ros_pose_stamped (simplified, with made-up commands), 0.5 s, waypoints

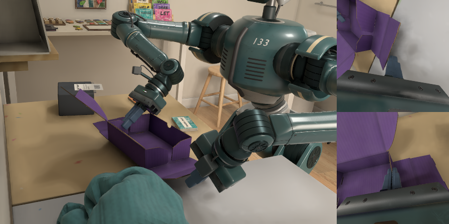R 485 -77 839, 76 2 -65, -3 -100 -7, 1. L 505 243 840, 9 -58 -81, -8 81 -58, 0. Base. Camera 964 718 1275, -57 -72 -39, -80 60 7
right_pose: {position: {x: 0.4846, y: -0.0769, z: 0.8389}, orientation: {x: -0.907, y: 0.026, z: -0.420, w: 0.025}}
right_gripper: {position: 0.0010}
left_pose: {position: {x: 0.5054, y: 0.2433, z: 0.8402}, orientation: {x: -0.053, y: 0.951, z: -0.304, w: 0.030}}
left_gripper: {position: 0.0000}
base: {forward: 0.0000, left: 0.0000, turn_left: 0.000}

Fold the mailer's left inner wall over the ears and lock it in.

right_pose: {position: {x: 0.4848, y: -0.0751, z: 0.8320}, orientation: {x: -0.911, y: 0.007, z: -0.412, w: -0.009}}
right_gripper: {position: 0.0000}
left_pose: {position: {x: 0.5044, y: 0.1879, z: 0.8896}, orientation: {x: -0.003, y: 0.953, z: -0.301, w: 0.043}}
left_gripper: {position: 0.0217}
